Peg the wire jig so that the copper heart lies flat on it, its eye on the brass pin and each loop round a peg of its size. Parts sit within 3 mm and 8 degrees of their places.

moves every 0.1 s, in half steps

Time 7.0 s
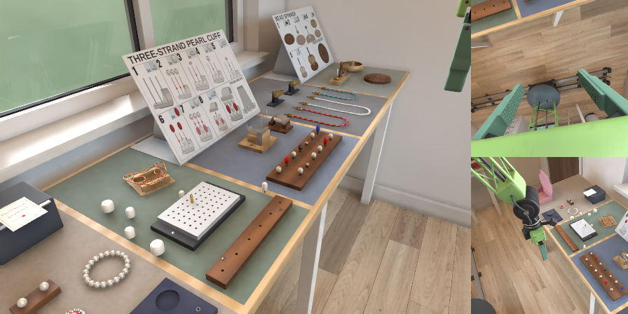C530 R586542381500600500553500585104e621381329

hold
R491504502
R477510506500498500500
R450520511500494500500
R427528517500490500500
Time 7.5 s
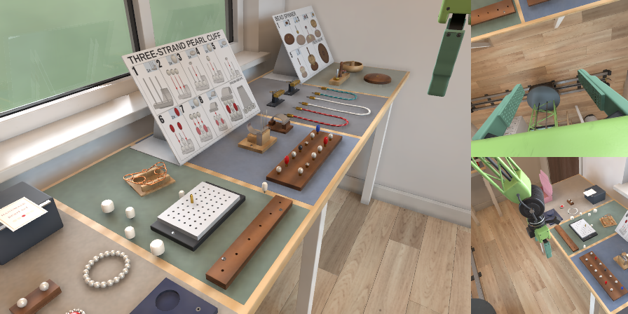C530 R581544382500600500552500586104e617384330

R410536522500486500500
R403538523500484500500
R400538522500482500500
R400538522501480502500
R402540524501480502500
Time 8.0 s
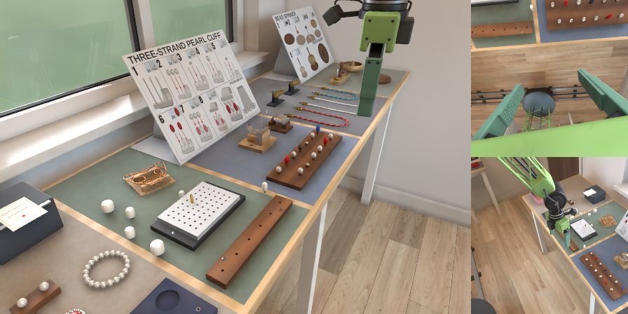C530 R553554388501600500536500593104e600397336

R403538523501480502500
R402538524501478502500
R402538524500476500497
R402538524500476500500
R402540524501476502500
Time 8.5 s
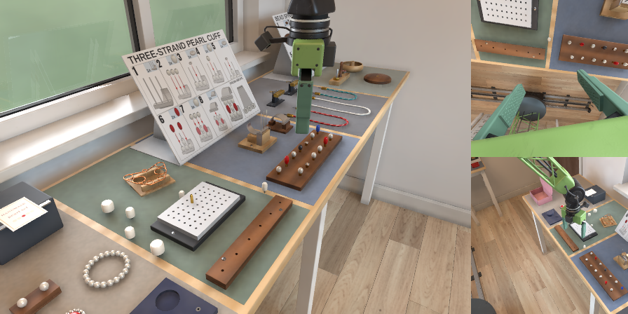C530 R526565394501600500516500599101e582413340

R403538523501474502500
R402538524501474502500
R400540522501474502500
R403540523501474502500
R402538524501472502497
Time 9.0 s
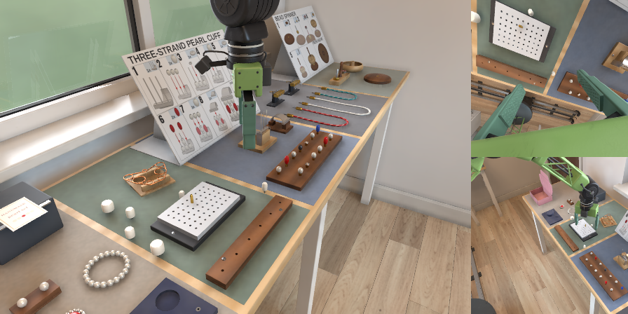C530 R500575400501600500491500600101e566433343

R402538524498472501500
R402540524500472500500
R402540524501470502500
R400540522501470502500
R402538524501470502500
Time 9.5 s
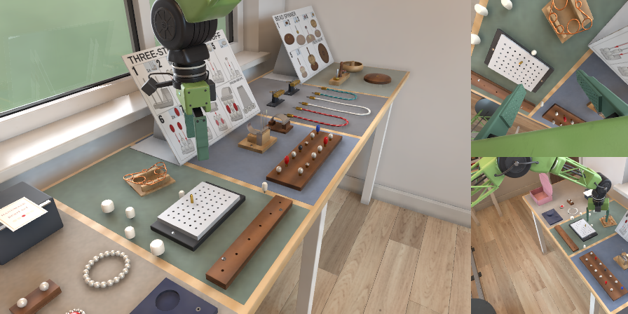C530 R474585406501600500465501594098e552458345

R406540523501470502497
R410536522501470502500
R418534521501470502500
R428532518500474503500
R438526515500476503500
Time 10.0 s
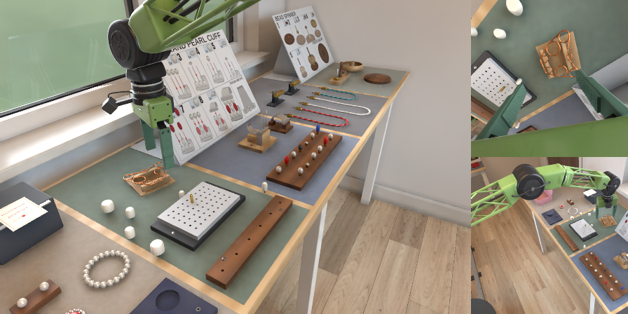C530 R452594411500600499441501581095e541491346

R454520513501478502500
R471516508501482502500
R485506504
hold
R498502501500500500500
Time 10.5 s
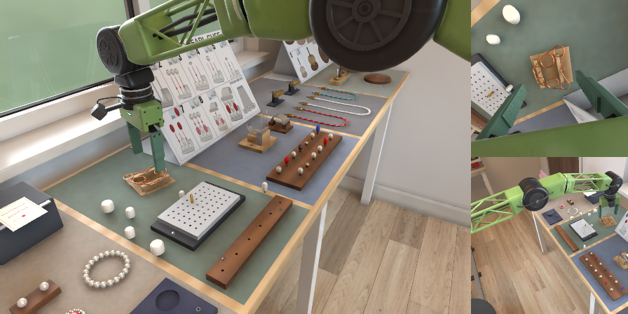C530 R446596413500600500433500575095e538509346

R500502500
hold
R500498500500500500491
R499508498
R497522500500502500492
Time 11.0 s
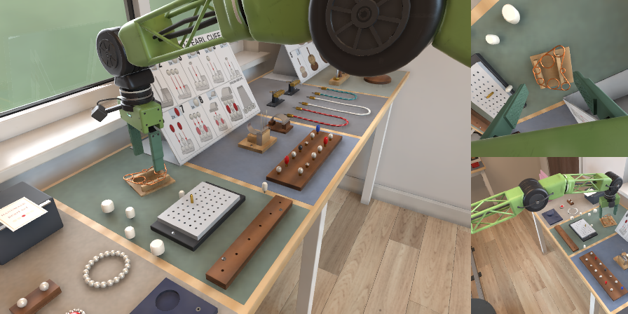C530 R446597412500600500433500574086e538510346

R497532500500504500500
R497538500
R499540498
R500536500
R500520500
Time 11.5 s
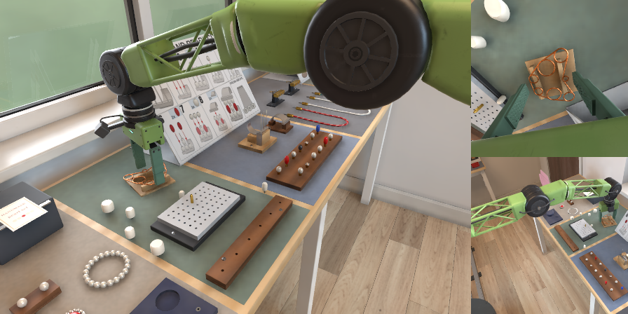C530 R446606412500600500434500576083e538519346

R500514500
R500508500
hold
hold
R500500500500500500483
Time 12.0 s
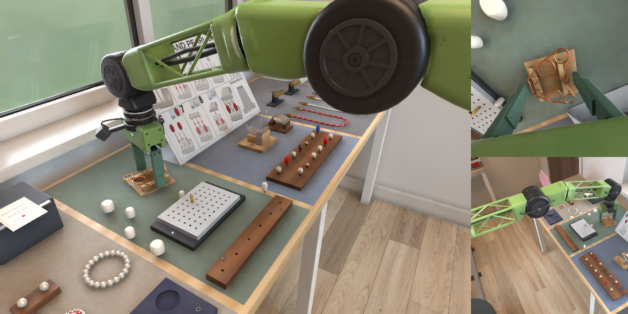C530 R446608412500600500434500576083e538521346

hold
R500500500
hold
R500500500
R502488499500500500495
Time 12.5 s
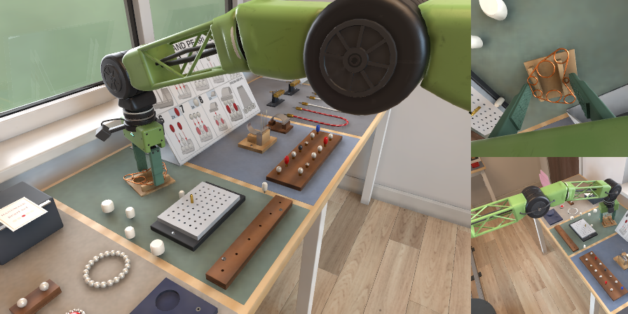C530 R446608412500600500434500576070e538521346

R503472498
R511464489500496500500
R524472479500492500500
R532474472500492500500
R535476470500492500500
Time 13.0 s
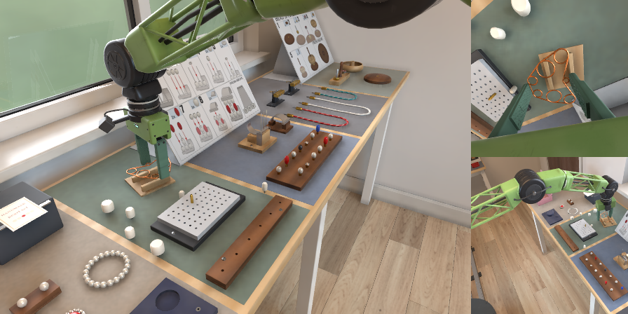C530 R450601409500600500431500573070e539498345

R542482462500490500500
R554484452500488500500
R564484442499486498500
R573492435499484498500
R578498431499482498500
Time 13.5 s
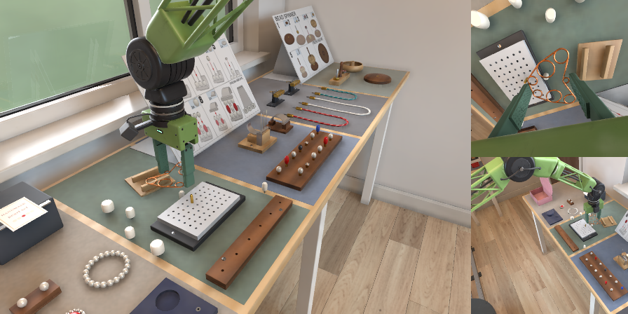C530 R467598393499600500422499563070e543469340

R577504432499482498500
R566512441499484498500
R545518460499490498500
R525516480499494498500
R509510493
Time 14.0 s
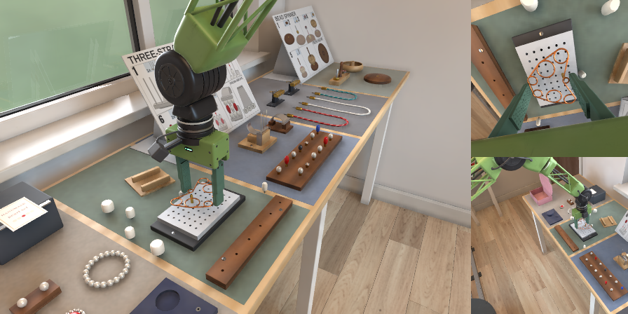C530 R480601382500600500416500554070e547455336

R503504498500498500500
hold
hold
hold
hold
R497508500
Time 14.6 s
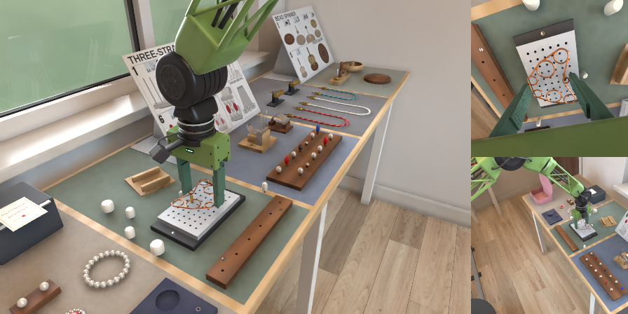C530 R480601382500600500416500554070e547455336

R497516500500502500500
R500522500
R500522500
R500518500
R500514500
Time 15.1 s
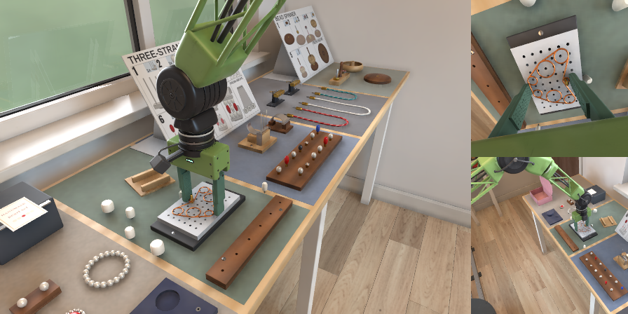C530 R480607382500600500416500554070e545459337

R500506500
hold
hold
hold
R500500500500500500510
R500498500500500500503
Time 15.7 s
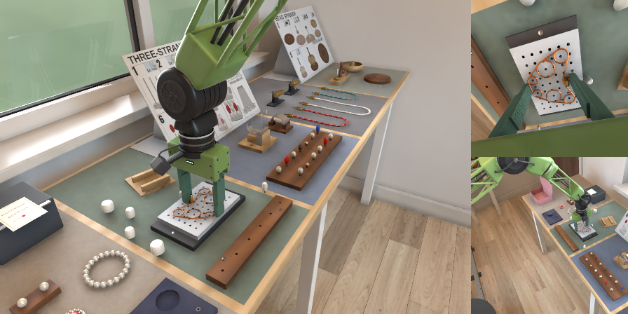C530 R480607382500600500416500554071e545460337

R500498500500500500509
R500496500
R500490500
R500480500
R486480498500508500495
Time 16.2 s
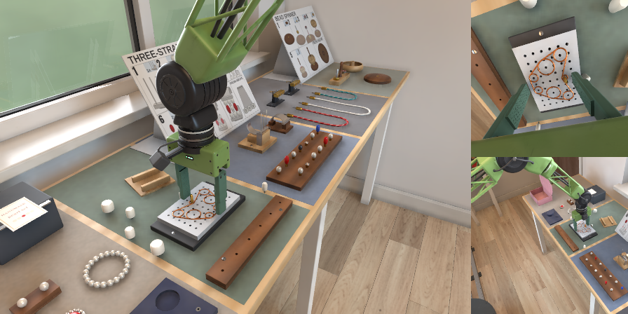C530 R480605382500600500416500554080e546458337

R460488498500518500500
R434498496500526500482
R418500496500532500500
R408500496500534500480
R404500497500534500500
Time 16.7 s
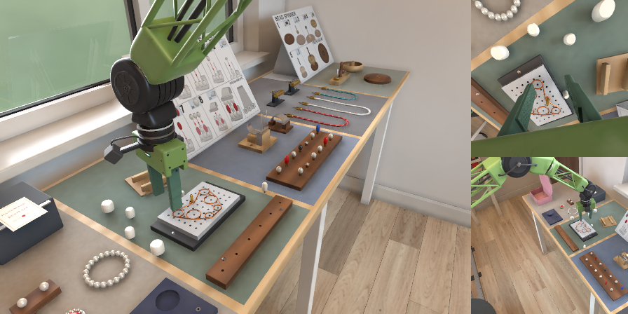C530 R460603381500600500434500575049e539468333

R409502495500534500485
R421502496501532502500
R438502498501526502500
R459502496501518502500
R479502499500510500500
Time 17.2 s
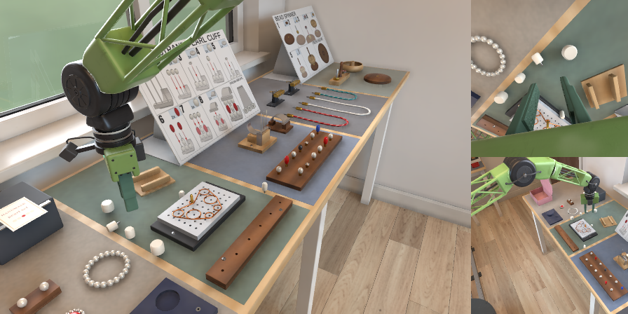C530 R443603380500600500453500588039e532484330

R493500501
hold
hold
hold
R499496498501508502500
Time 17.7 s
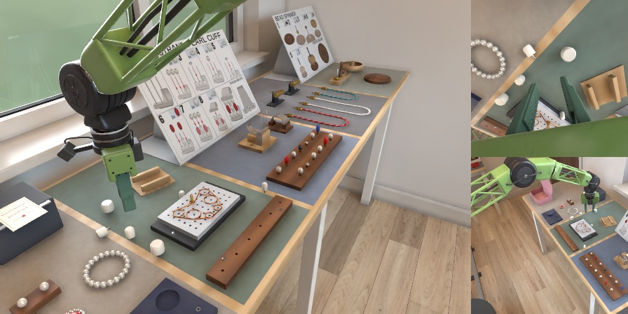C530 R443604380500600500454500589039e531486329

R498490497501518502500
R495490494500528500500
R493496491499534498503
R491498489500536500500
R491496489500538500500
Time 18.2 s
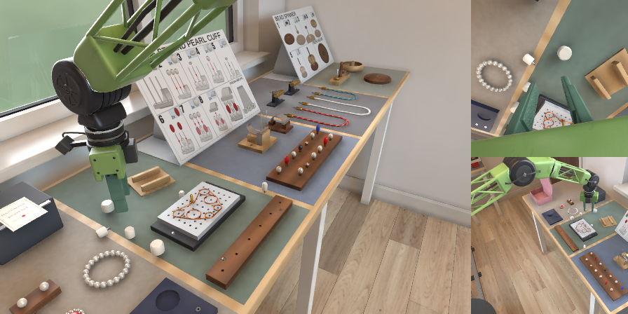C530 R442602378500600500478500598042e531485328

R491496489500538500500
R490498487500538500500
R492498486500538500500
R492498486500538500504
R491500489500536500500
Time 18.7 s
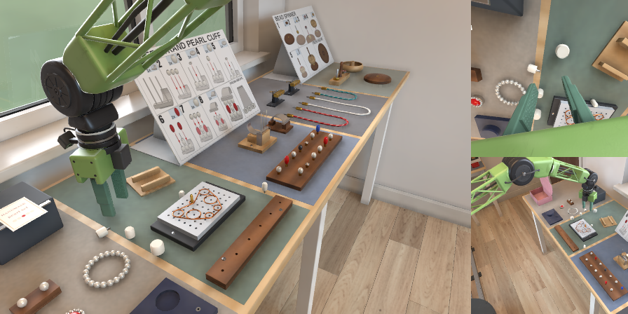C530 R439601375500600500514500599045e529485326

R491498489500536500503
R491500489500538500500
R493500488500538500500
R493500488500538500500
R491500489500536500500
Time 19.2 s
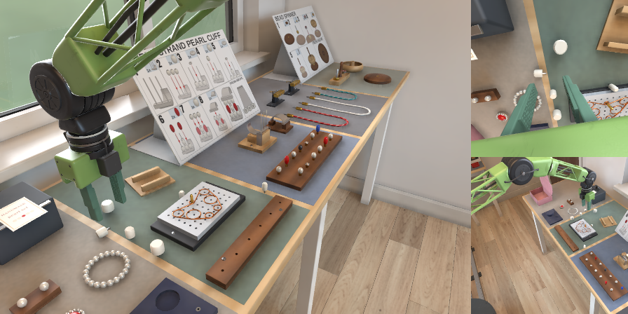C530 R437601371500600500550500587048e528485324

R494502492500530500500
R496504495500524500500
R498502497500514500500
hold
hold
hold
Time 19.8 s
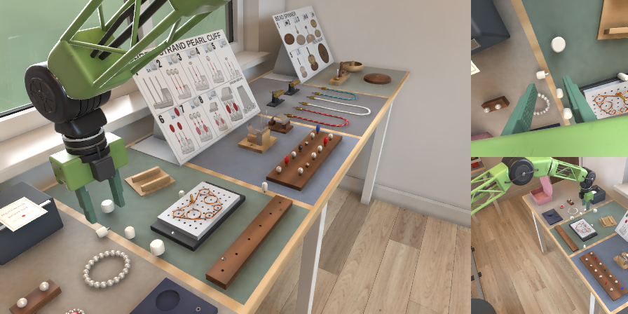C530 R436601370501600500562500579048e528486323

R492508496505504506494
R485518494509508511489
R485530491509508511500
R488542494507506509500
R493544498504504505500
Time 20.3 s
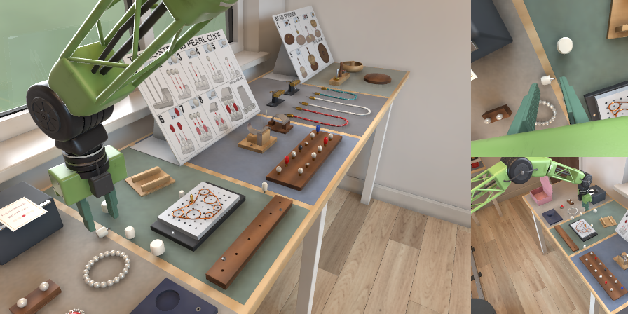C530 R433606369494600505566500576037e527486321

R497538500
R500528500
R500516500
hold
hold
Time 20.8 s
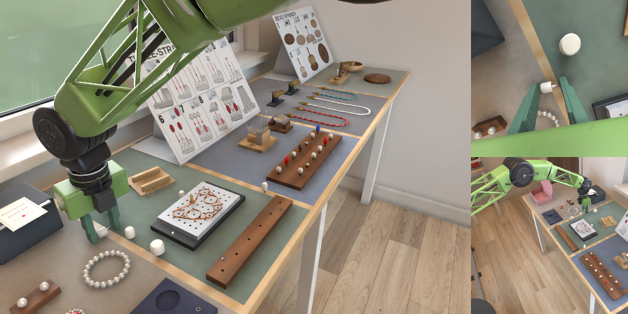C530 R433614369493600506567500575037e526490321

R500500500501500502485
R500502500
R500502500500500500500
hold
R501500502
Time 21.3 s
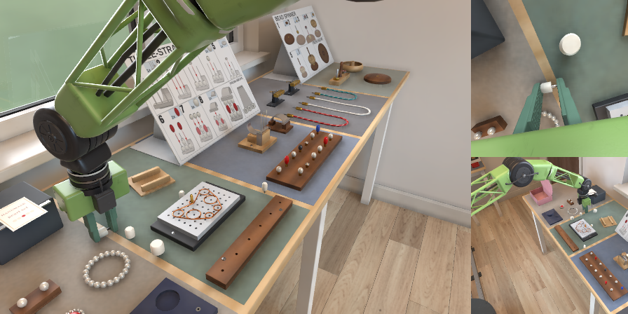C530 R433614369492599507567500575026e526490321

R505492503500500500495
R514484512
R539482528
R563490545
R572498550
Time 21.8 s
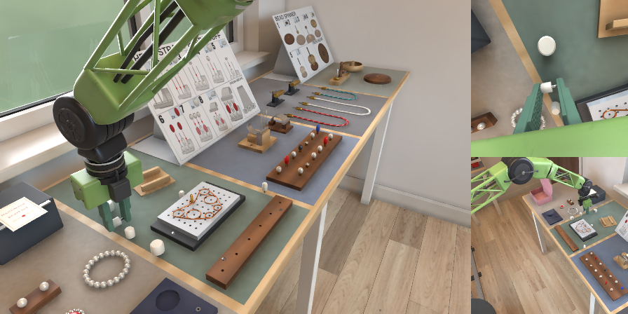C530 R439612373492599507566500575026e529483325

R567504547
R543514529
R520518515
R505514503
hold
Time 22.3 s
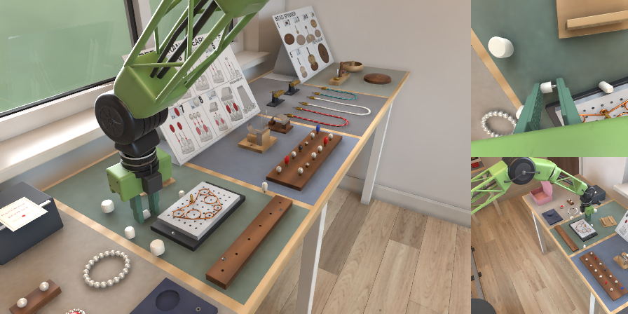C530 R450614382493599507566500575026e534480331

hold
hold
R500500500500500500510
R500500500500500500505
hold
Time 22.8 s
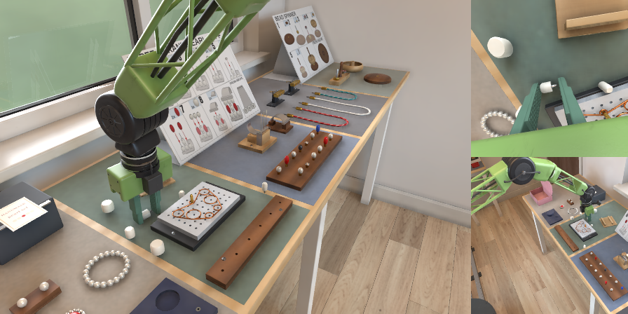C530 R451614382493599507567500575031e534480331

hold
R500500500500500500506
hold
R500496500
R500484500
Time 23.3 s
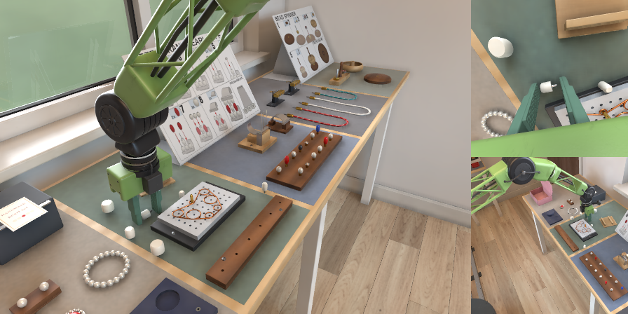C530 R451614382493600507566500575037e534480331

R500476500502496499500
R500478500503484495500
R502486499504474489500
R502492499505468486500
R500492500506466488500
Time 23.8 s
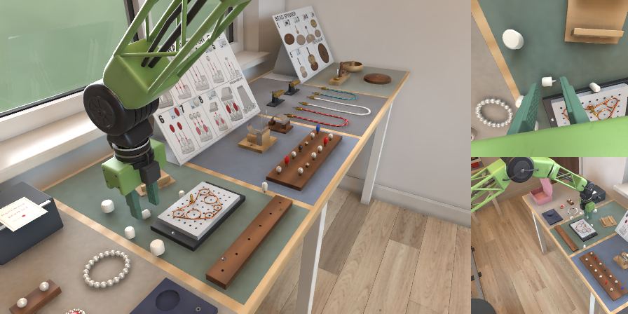C530 R451609381498600509553494585037e533478329

R500494500506466488500
R502494499505468486500
R500496500505468486500
R498496501506466485500
R500496500505466483500
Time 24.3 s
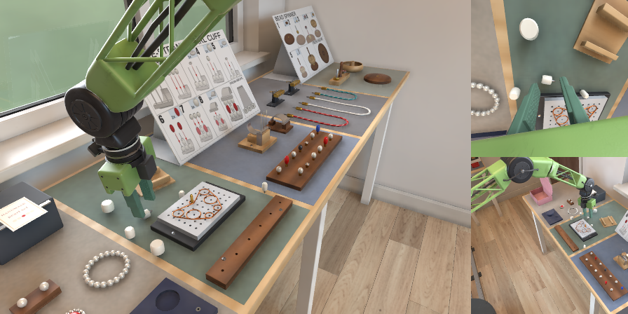C530 R451608381507599515520484597037e531480326

R500498497503468485500
R502498499503468485500
R500498500505468483500
R500498500504468482500
R500496500504470482500
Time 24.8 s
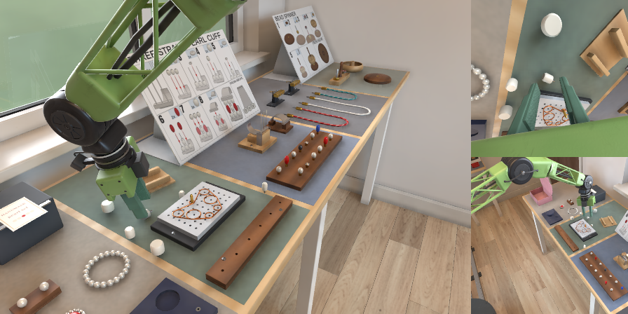C530 R451607381517596521488481597037e528485323

R500496500504470482500
R499498498504470482500
R500500500502470480500
R500498500502470480500
R501498502502470480500
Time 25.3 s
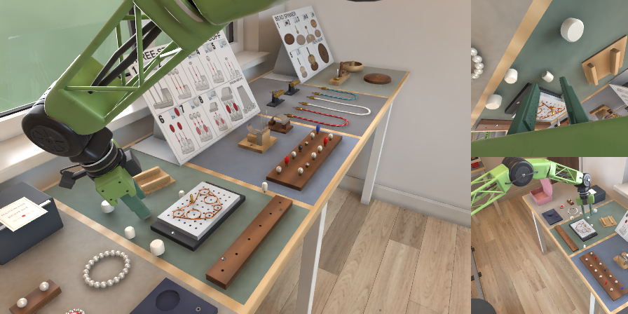C530 R451606381526592529458484589037e525490320

R500496500502470480500
R500496500501470479500
R500498500501470476500
R500500500501472476500
R500500500501474479500
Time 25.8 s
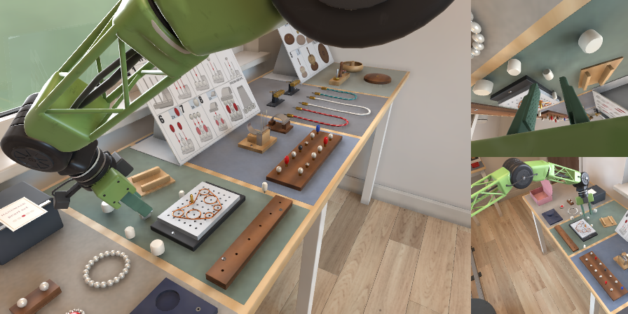C530 R451606381535586538433494574037e522496316

R500498503501478482500
R501500502500482484500
R500502500501490492500
hold
R500498500
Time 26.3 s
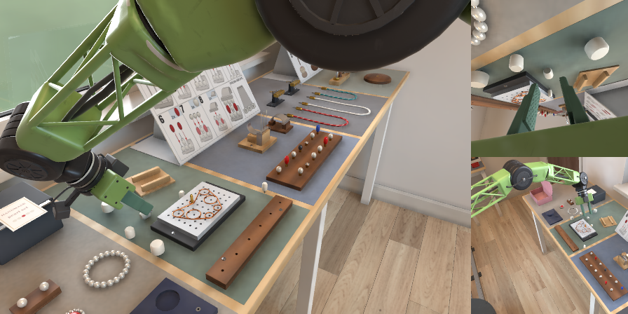C530 R451605382538582543425500567037e521499314

hold
hold
hold
R498510501500502500491
R500522503500504500500
R500532503
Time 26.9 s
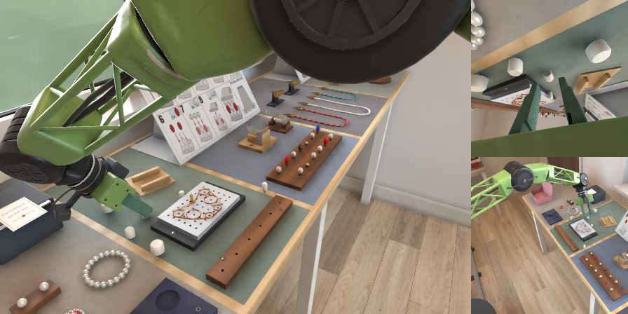C530 R451608382539582542426500568029e520502314

R500530500
R500522500
R498514501
hold
hold
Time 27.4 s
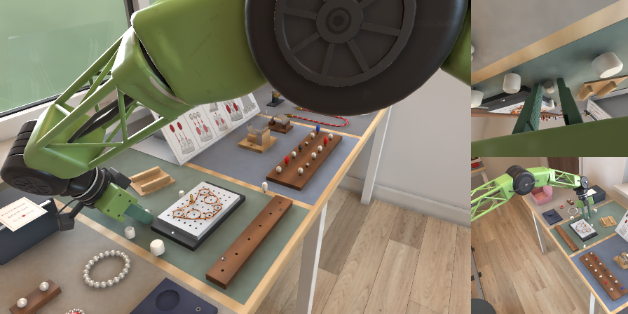C530 R451613382539582542427500568028e520507314

R502500499500500500493
hold
R500502500
hold
hold
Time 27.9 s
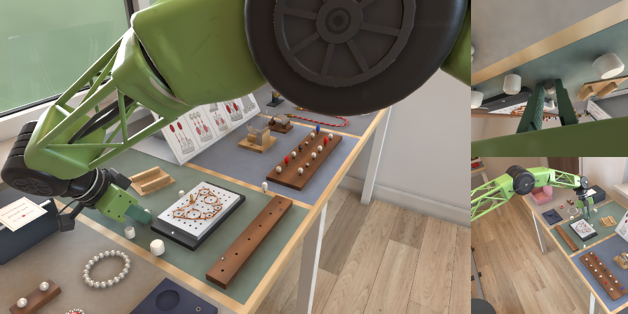C530 R451613382539582542427500568021e520507314

R500500500500500500490
hold
hold
hold
hold
hold
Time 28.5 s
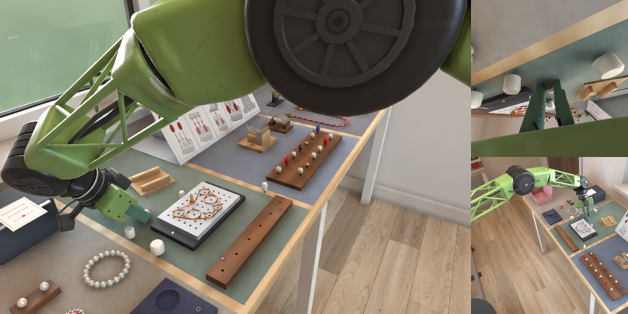C530 R451613382539582542427500568016e520507314

R500482500
R500464500501500502500
R505452506505500513500
R511454511509500524500
R517458515508500532500
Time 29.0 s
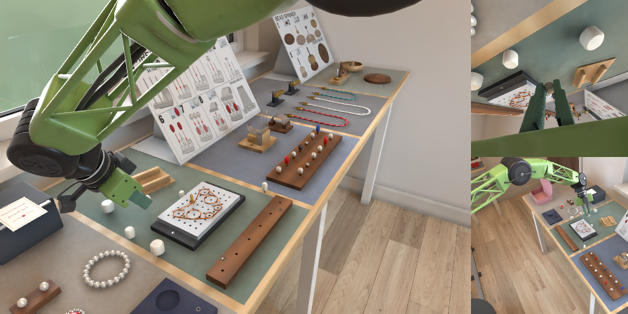C530 R452603384529584546427488568016e522492315

R520470515506502536500
R522482516502504539500
R524484514500504538500
R523488513497504538500
R523490513494504538500
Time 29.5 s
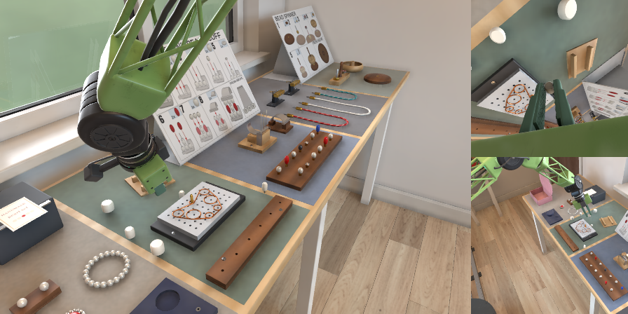C530 R458599388500589546439463570016e532465319

R523494513490506536500
R521492511487506535500
R521496511486506537500
R520496510484506535500
R520498510483508534500
